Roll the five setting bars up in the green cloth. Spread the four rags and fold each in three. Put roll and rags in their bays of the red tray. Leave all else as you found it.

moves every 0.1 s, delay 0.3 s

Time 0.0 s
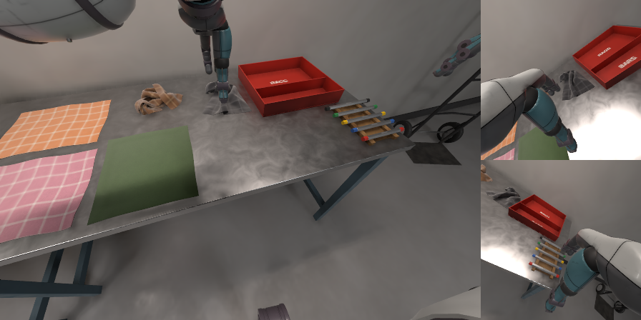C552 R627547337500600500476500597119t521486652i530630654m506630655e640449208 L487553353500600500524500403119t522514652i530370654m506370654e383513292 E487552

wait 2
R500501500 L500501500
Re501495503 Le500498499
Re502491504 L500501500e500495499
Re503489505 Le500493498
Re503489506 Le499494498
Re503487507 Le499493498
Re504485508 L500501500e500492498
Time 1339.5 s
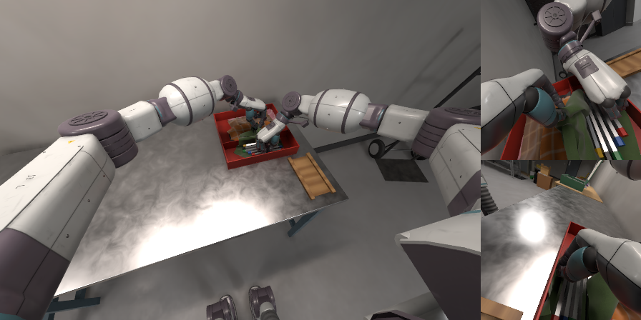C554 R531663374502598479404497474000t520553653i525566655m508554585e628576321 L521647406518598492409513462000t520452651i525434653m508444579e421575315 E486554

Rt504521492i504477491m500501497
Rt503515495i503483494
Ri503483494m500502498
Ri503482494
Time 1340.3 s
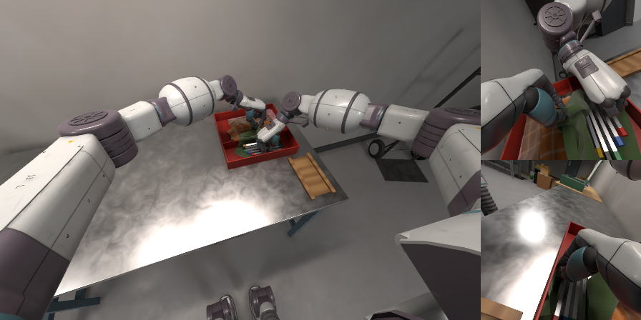C554 R531663375502598479404496474000t520552654i525565655m509556578e628576321 L521647406518598492409513462000t520452651i525434653m508444579e421575315 E486554

Rt504528489i503474488
Rt502529488i498474487
Rt504527489i502474488
Rt506530487i505470486
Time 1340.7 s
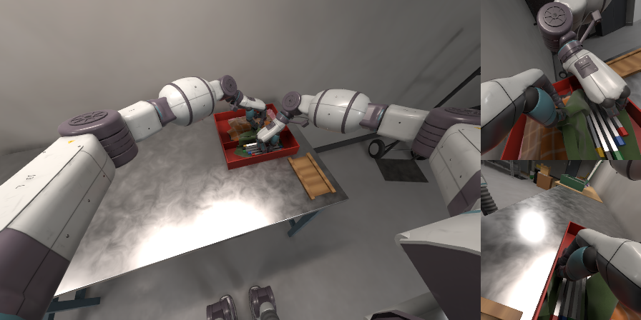C554 R531663375502598479404497474000t521553654i530564655m508556578e627576321 L521647406518598492409513462000t520452651i525434653m508444579e421575315 E486554

Rt506533486i505467484
Rt507534484i506465482
hold
hold
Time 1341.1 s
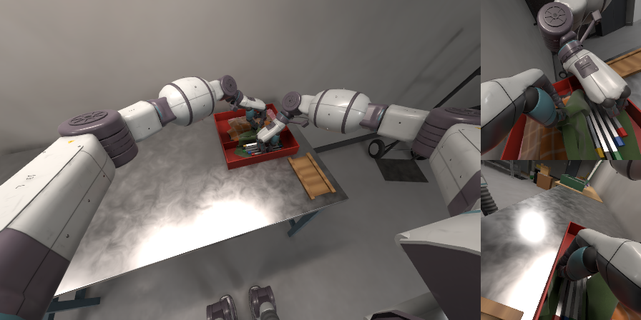C554 R531663374502598479404497474000t518554653i525565655m508556578e628576321 L521647406518598492409513462000t520452651i525434653m508444579e421575315 E486554

hold
hold
hold
hold
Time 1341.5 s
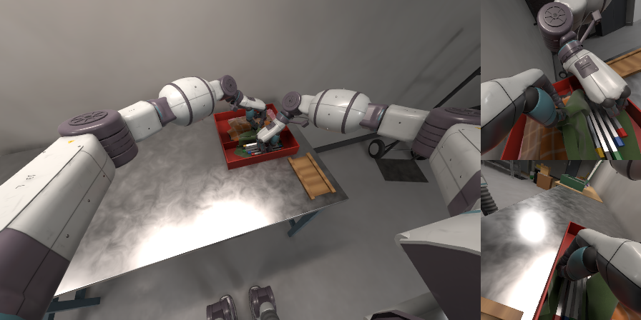C554 R531663374502598479404497474000t518554653i526565655m508556578e628576321 L521647406518598492409513462000t520452651i525434653m508444579e421575315 E486554

hold
hold
hold
hold
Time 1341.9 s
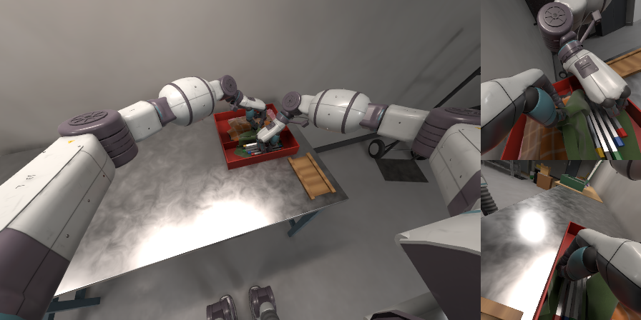C554 R531663374502598479404497474000t518554653i526565655m508556578e628576321 L521647406518598492409513462000t520452651i525434653m508444579e421575315 E486554

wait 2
Rt507530487i505469485
Rt506523491i504475489m500500499
Rt505517494i502481493
hold
Rt506521493i504477491m500500501
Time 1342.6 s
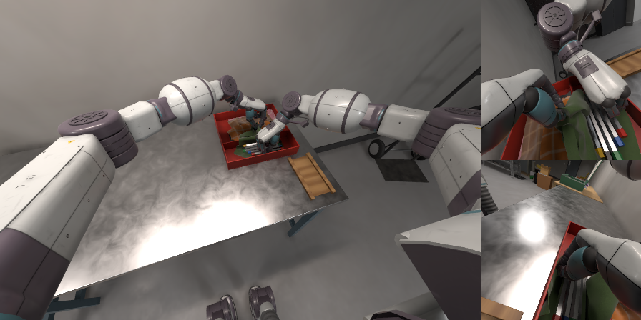C554 R531663374502598479404497474000t518554653i526565655m508556578e628576321 L521647406518598492409513462000t520452651i525434653m508444579e421575315 E486554

Rt506525490i505474489
Rt507529488i506472487
Rt507533486i505469485
Rt508535485i507466483
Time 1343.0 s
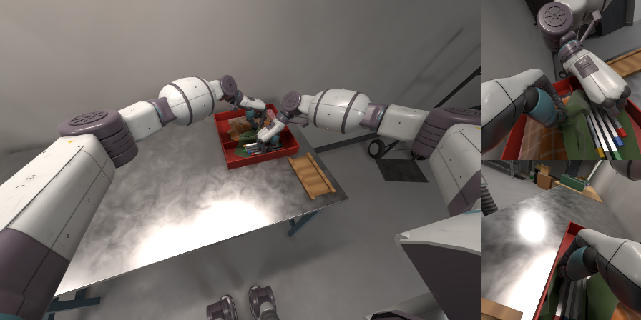C554 R531662375502598479404496474000t518553654i525565655m509556577e628576321 L521647406518598492409513462000t520452651i525434653m508444579e421575315 E486554

Rt508535484i507465482
hold
hold
hold
hold
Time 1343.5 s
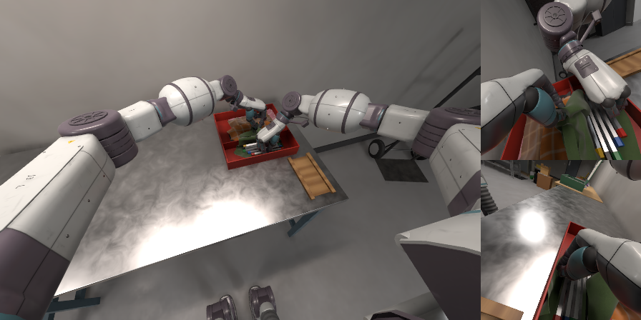C554 R531663374502598479404497474000t517554653i525565655m508556578e628576321 L521647406518598492409513462000t520452651i525434653m508444579e421575315 E486554

hold
hold
hold
hold
